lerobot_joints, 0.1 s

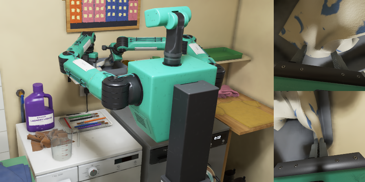R joints 99 22 -98 84 52 -65 -17, 805 -63 392, 77 1 -64, 64 0 77, 3. L joints 92 11 -83 49 86 -96 -7, 777 95 338, 1 0 -100, -70 -71 0, 70. Torso joints 780. Base. Camera -1011 776 991, 80 -46 -38, -48 -88 5
{"right_j1.pos": 99.0, "right_j2.pos": 21.8, "right_j3.pos": -97.6, "right_j4.pos": 83.8, "right_j5.pos": 51.6, "right_j6.pos": -65.3, "right_j7.pos": -16.7, "right_grip.pos": 2, "left_j1.pos": 92.1, "left_j2.pos": 10.9, "left_j3.pos": -83.1, "left_j4.pos": 48.8, "left_j5.pos": 86.4, "left_j6.pos": -96.1, "left_j7.pos": -6.8, "left_grip.pos": 63, "t1.pos": 779.7, "forward.pos": 0.0, "left.pos": 0.0, "turn_left.pos": 0.0}

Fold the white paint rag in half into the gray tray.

{"right_j1.pos": 99.0, "right_j2.pos": 21.8, "right_j3.pos": -97.6, "right_j4.pos": 83.9, "right_j5.pos": 51.5, "right_j6.pos": -65.3, "right_j7.pos": -16.6, "right_grip.pos": 0, "left_j1.pos": 92.2, "left_j2.pos": 11.0, "left_j3.pos": -83.1, "left_j4.pos": 49.4, "left_j5.pos": 86.2, "left_j6.pos": -96.2, "left_j7.pos": -6.3, "left_grip.pos": 66, "t1.pos": 779.5, "forward.pos": 0.0, "left.pos": 0.0, "turn_left.pos": 0.0}
